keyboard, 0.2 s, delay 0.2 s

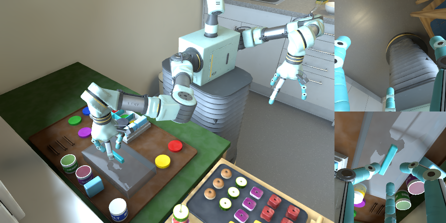R -219 666 596, 0 100 0, -71 0 -70, 41, tips 0 -29 147, 24 14 147, -25 15 147. L 472 602 843, 0 100 0, -77 0 -64, 142, tips 0 82 147, 71 -41 147, -71 -41 147. Base. Camera 1547, -1 63 77, 100 2 0

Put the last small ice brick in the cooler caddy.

R> a11 f8 s24 e1
